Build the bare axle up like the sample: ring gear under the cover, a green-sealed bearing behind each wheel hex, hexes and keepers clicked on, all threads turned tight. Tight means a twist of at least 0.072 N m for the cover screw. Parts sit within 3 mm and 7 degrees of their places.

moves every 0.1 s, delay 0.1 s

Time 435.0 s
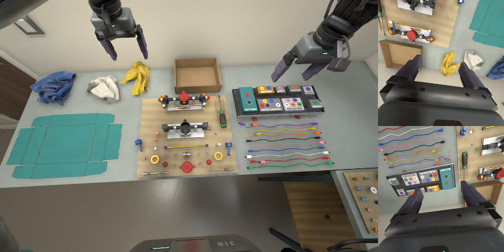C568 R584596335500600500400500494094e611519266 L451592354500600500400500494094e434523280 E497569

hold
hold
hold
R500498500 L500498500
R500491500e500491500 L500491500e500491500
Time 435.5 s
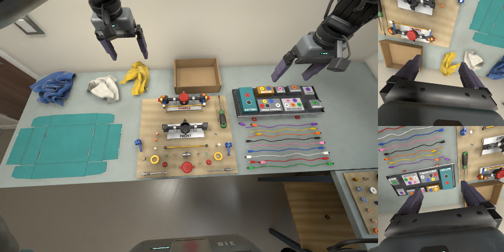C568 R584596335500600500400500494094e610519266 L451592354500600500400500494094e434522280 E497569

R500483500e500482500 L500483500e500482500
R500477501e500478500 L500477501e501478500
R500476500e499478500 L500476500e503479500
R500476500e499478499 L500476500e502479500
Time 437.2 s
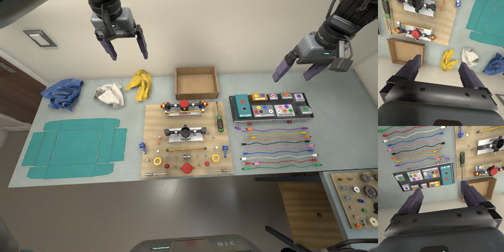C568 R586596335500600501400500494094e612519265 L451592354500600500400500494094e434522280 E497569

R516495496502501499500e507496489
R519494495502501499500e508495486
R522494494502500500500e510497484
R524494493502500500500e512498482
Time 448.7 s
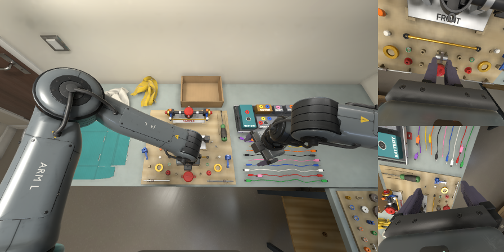C565 R566642290500600500534500406094e627546261 L500680284501600500600499499022e444563296 E500566

L500511500
hold
hold
hold
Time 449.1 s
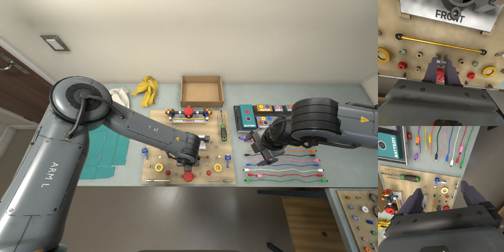C565 R566642290500600500534500406094e627546261 L500684284501600500600499500022e445566296 E500566

L500500500500500500478
hold
hold
hold
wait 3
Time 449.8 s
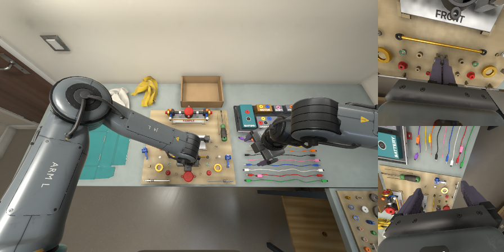C565 R566642290500600500534500406094e627546261 L500684284501600500600499500007e445566296 E500566

hold
L500496500
L500489500
L500481506e497482499
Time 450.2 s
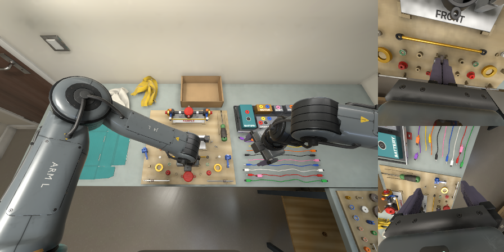C565 R566642290500600500534500406094e627546261 L500684284501600500600499499006e445565296 E500566

L500474515
L500471524
L500472531
L500474537
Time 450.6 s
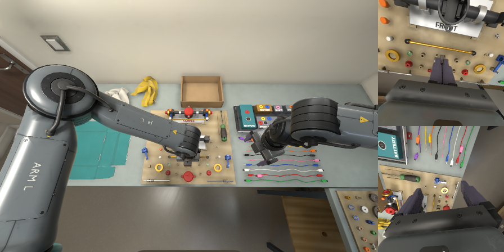C565 R566642290500600500534500406094e627546261 L500672292501600500600499499006e441555295 E500566

L500477541
L500484541
L500493539
L500502529e508501500
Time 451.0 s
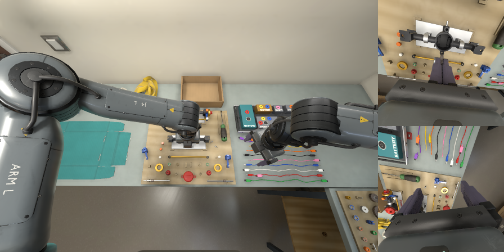C565 R566642290500600500534500406094e627546261 L500663310501600500600499499006e440551294 E500566

L500510514
L501511504
hold
L500501500
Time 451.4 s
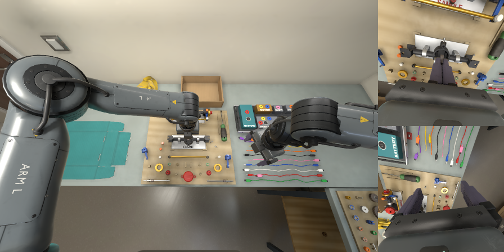C565 R566642290500600500534500406094e627546261 L500667315501600500600499499006e442553295 E500566

hold
hold
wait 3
L501505500499499501500
L501511500
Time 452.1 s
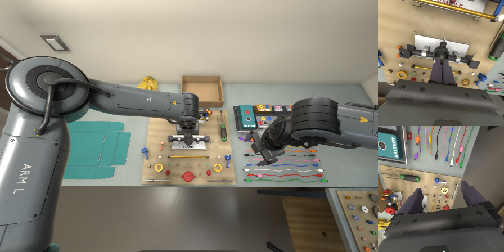C565 R566642290500600500534500406094e627546261 L500668315501600500600499500006e443554295 E500566

L501513500
L500512500
L500512501
L500511500
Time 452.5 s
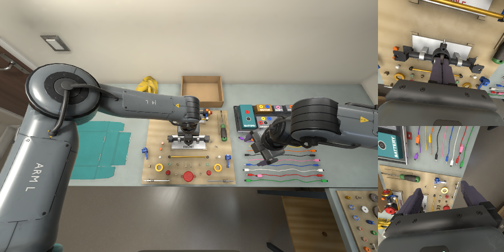C565 R566642290500600500534500406094e627546261 L500674316500600500600500500006e444558295 E500566

L500507500
hold
L500501500
hold
L500501500500500500511
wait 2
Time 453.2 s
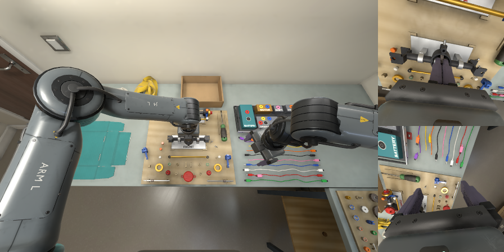C565 R566642290500600500534500406094e627546261 L500675316500600499600500500006e445559296 E500566

hold
hold
hold
L500499500
L500490500
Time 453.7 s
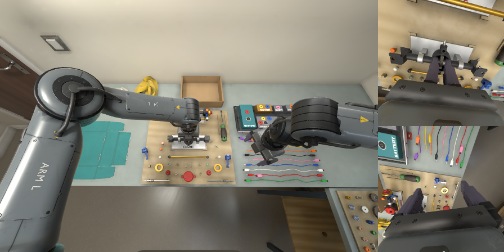C565 R566642290500600500534500406094e627546261 L500675316500600499600500500017e445559296 E500566

L499481500500502500500
L497481499500512500500
L494485496500522500500
L490488495500528500500
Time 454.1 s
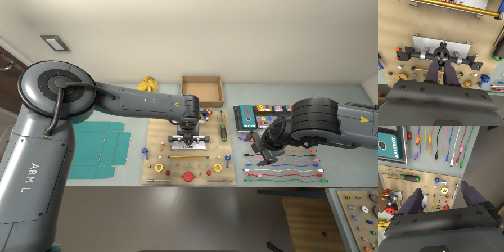C565 R566642290500600500534500406094e627546261 L500669315500600500600500492017e443555295 E500566

L486490494500531500500e488486497
L485493493500531500500e486491498
L484496492500531500500e484496499
L484498492500532500500e483498499
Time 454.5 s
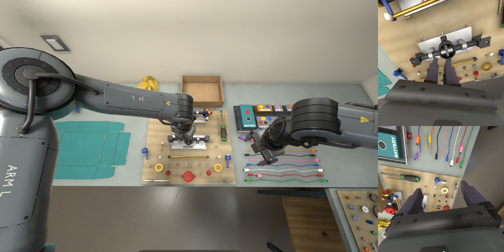C565 R566642290500600500534500406094e627546261 L493665312500600500583500444017e437548294 E500566

L484499492500532500500e487493497
L484500491499531500500e486497498
L484500491499531500500e483499498
L483501491500532500500e481501498
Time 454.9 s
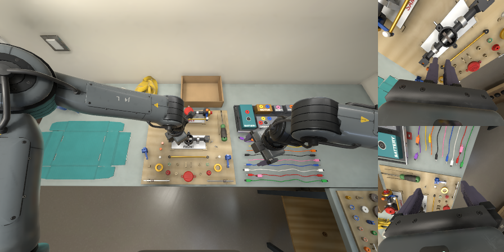C565 R566642290500600500534500406094e627546261 L486664308500600499547499412017e430547293 E500566

L484501491500531500500e481502498
L488500493500525500500e486500498
L491499495500519500500e489500498
L495500497500510500500e493501499
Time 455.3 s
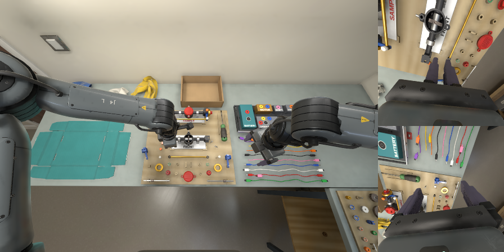C565 R566642290500600500534500406094e627546261 L480664305500600500509500400017e424547292 E500566

L499500499500503500500e498501500
hold
hold
hold
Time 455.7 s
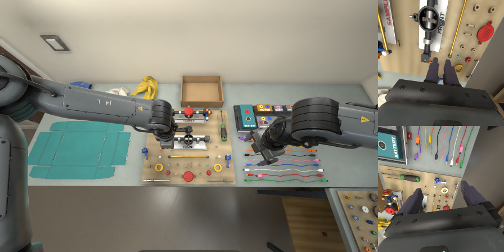C565 R566642290500600500534500406094e627546261 L479664304500600500500500400017e423547292 E500566

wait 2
L491497490500500500503
L482495479
L475498470e469501492
L471503466e458517491
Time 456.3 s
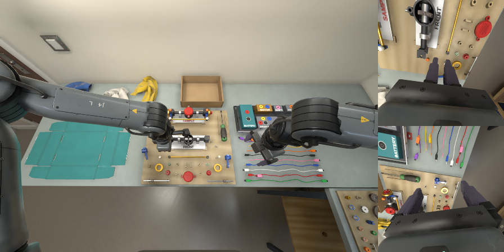C565 R566642290500600500534500406094e627546261 L475663300500600500500500400020e418546290 E500566

L470507464e458524490
R500500500 L470510464e461524488
L471513464e463527486
L471516464e463531483
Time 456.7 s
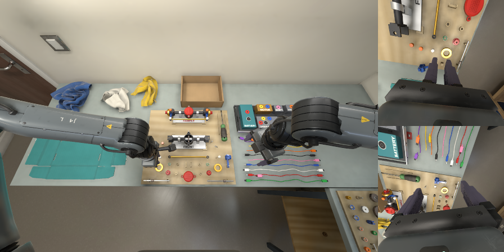C565 R566642290500600500534500406094e627546261 L461666282501600500500500400020e396558284 E500566

L472518466e465535480
L473520469e467533477
L479519475e476524481
L486516483e484518486
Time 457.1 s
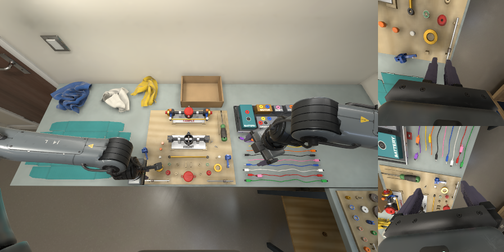C565 R566642290500600500534500406094e627546261 L448674268500600500500500400020e382572275 E500566

L493510492e490512491
hold
hold
hold
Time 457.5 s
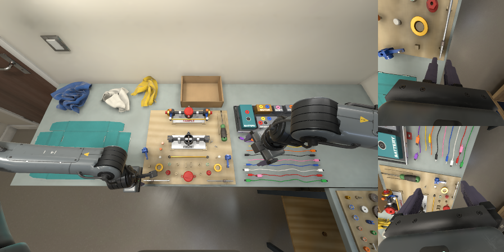C565 R566642290500600500534500406094e627546261 L446678264500600500500500400020e380575272 E500566

hold
hold
hold
L501513501
L502525501e502521500
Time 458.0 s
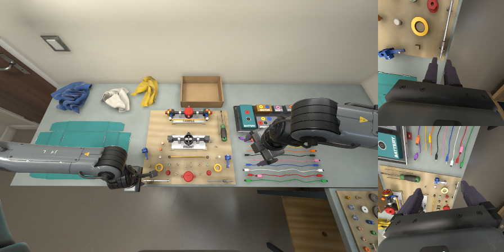C565 R566642290500600500534500406094e627546261 L446680265500600500500500400020e381577272 E500566

L502526500e499525496
L500520500e500518496
L499511500e499509497
Le499502499
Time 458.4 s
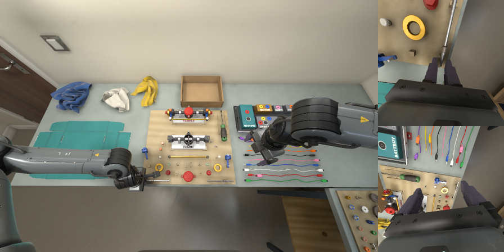C565 R566642290500600500534500406094e627546261 L446689265500600500500500400020e381584271 E500566

hold
hold
L501500500500500500480
hold
hold
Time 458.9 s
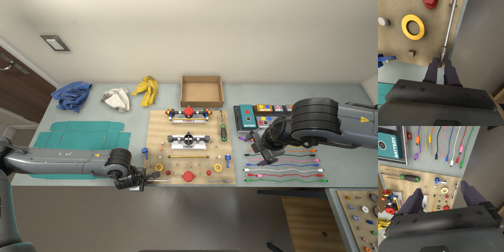C565 R566642290500600500534500406094e627546261 L446689265500600500500500400020e381584271 E500566

hold
hold
hold
L500498500
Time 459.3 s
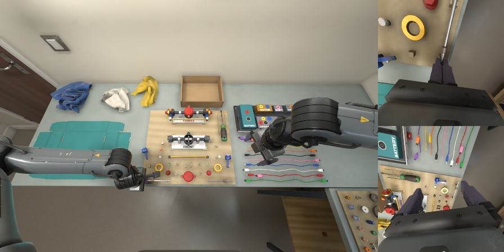C565 R566642290500600500534500406094e627546261 L446689265500600500500500400006e381584271 E500566

L500492500
L499484502
L497477511
L495474522
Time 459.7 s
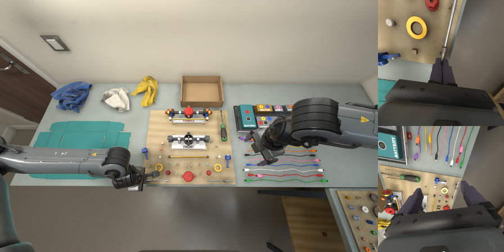C565 R566642290500600500534500406094e627546261 L446682267500600500500500400006e379580271 E500566

L493478534
L491486542
L491494546
L492500547
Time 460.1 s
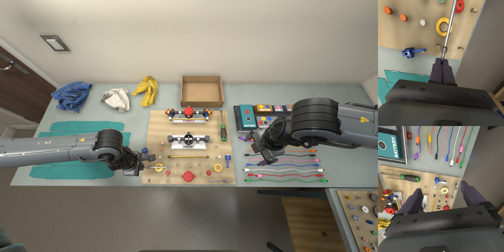C565 R566642290500600500534500406094e627546261 L443676282500600499500499400006e378574270 E500566

L495504548501500500500e509494510
L498506548
L504506547
L509506543
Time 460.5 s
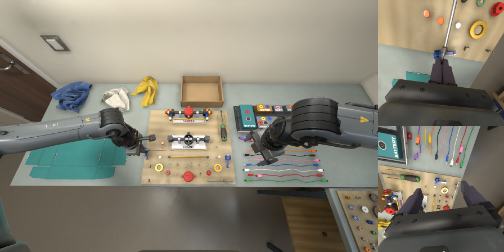C565 R566642290500600500534500406094e627546261 L441678305500600500500500400006e384573276 E500566

L512503532
L513501521
L509500510
hold
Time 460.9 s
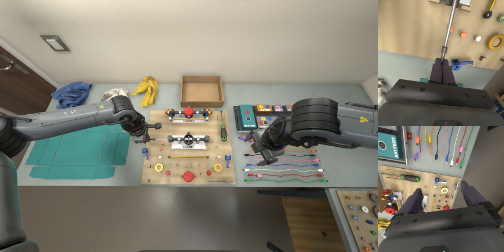C565 R566642290500600500534500406094e627546261 L446679316500600500500500400006e392574282 E500566

hold
hold
hold
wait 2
L502500500
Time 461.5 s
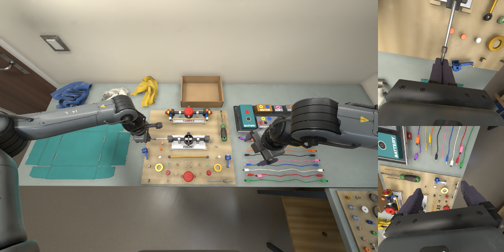C565 R566642290500600500534500406094e627546261 L446679316500600500500500400006e392574282 E500566

L504500500
L506500500
L505500500
L503500500
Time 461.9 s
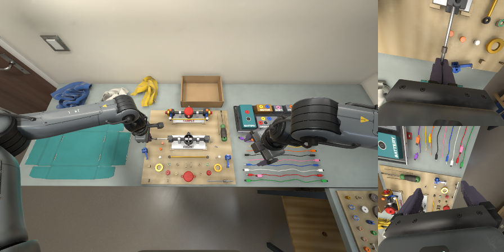C565 R566642290500600500534500406094e627546261 L448679316500600500500500400006e393574283 E500566

hold
hold
L510500500
L520500500
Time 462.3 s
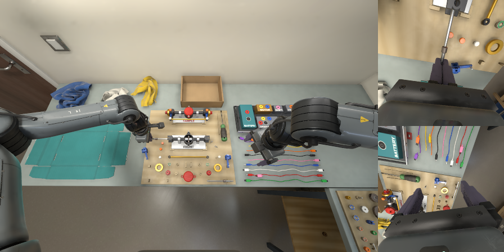C565 R566642290500600500534500406094e627546261 L450679316500600500500500400006e394574283 E500566

L524500500
L523500499
L522500499
L520499500
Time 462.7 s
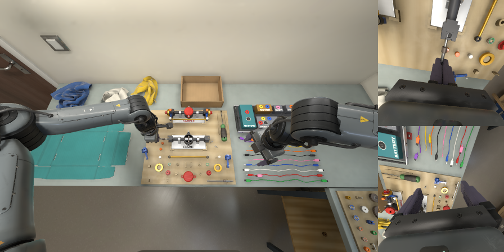C565 R566642290500600500534500406094e627546261 L460679315500600500500500400006e402576287 E500566

L514499501
L510500501
L508500500
L508500499
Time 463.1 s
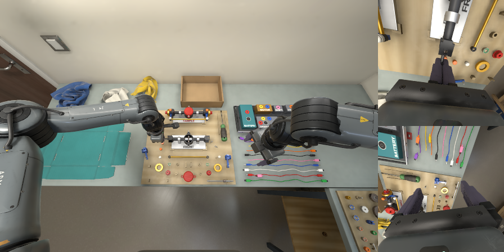C565 R566642290500600500534500406094e627546261 L466679316500600500500500400006e406576289 E500566

hold
L501500500
hold
hold
L500500500500500500528
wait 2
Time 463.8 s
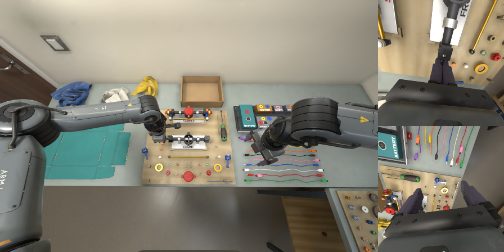C565 R566642290500600500534500406094e627546261 L467679316500600500500500400006e407576290 E500566

hold
hold
hold
L500498500
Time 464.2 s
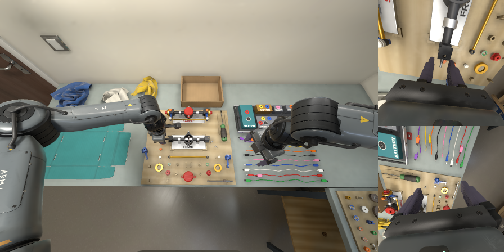C565 R566642290500600500534500406094e627546261 L467679316500600500500500400034e407576290 E500566

L500490500
L498482499500499500500
L487480494500496500500
L473483488500492500500e472487487
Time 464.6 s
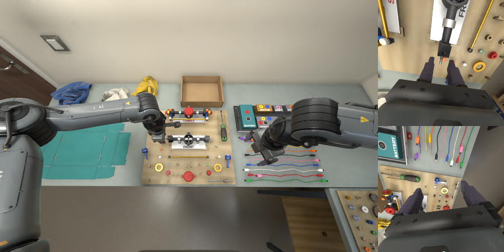C565 R566642290500600500534500406094e627546261 L467675315500600500501500400034e406574289 E500566

L462491483499490500500
L457499480499489500500
L456508478500488500500
L459514480500489500500
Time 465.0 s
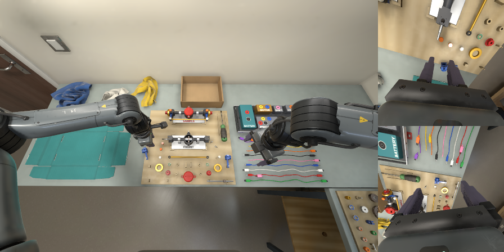C565 R566642290500600500534500406094e627546261 L449671307500600500517500402034e386572278 E500566

L468517485500491500500
L479517490500493500500
L490510495
L497503499500499500500
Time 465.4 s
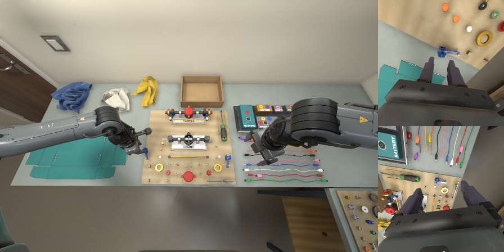C565 R566642290500600500534500406094e627546261 L437677301500600500529500404034e379575271 E500566

L500500501
hold
hold
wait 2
L501513500
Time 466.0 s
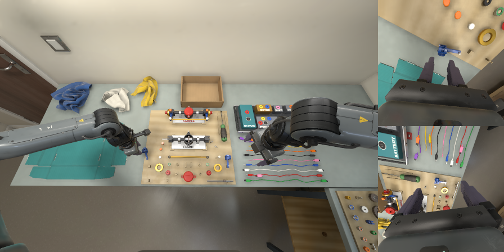C565 R566642290500600500534500406094e627546261 L436678301500600500530500405034e378575270 E500566

L501525501500501500500
L501526500
L500520500
L500511500
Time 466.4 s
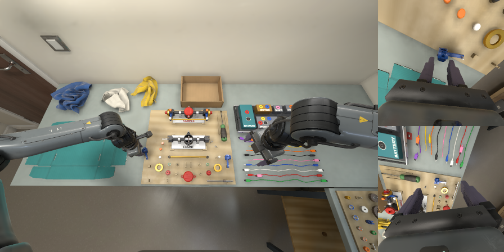C565 R566642290500600500534500406094e627546261 L437688301500600500529500404034e381580272 E500566

hold
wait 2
L500500500500500500466
hold
hold
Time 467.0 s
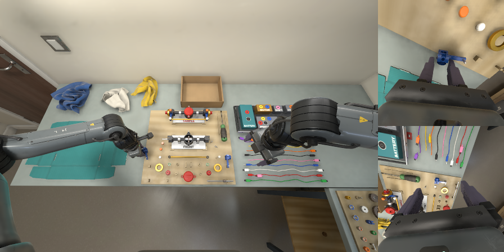C565 R566642290500600500534500406094e627546261 L437689301500600500529500404033e381581272 E500566

hold
hold
hold
L500495500
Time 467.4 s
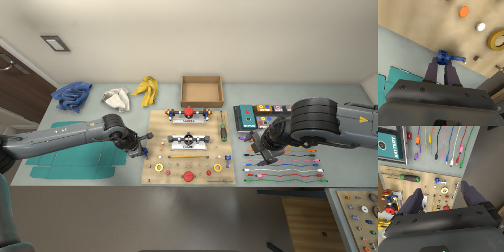C565 R566642290500600500534500406094e627546261 L437689301500600500529500404021e381581272 E500566

L501486501500501500500e499490501
L507480508500505500500
L517478519500510500500
L529482528500514500500
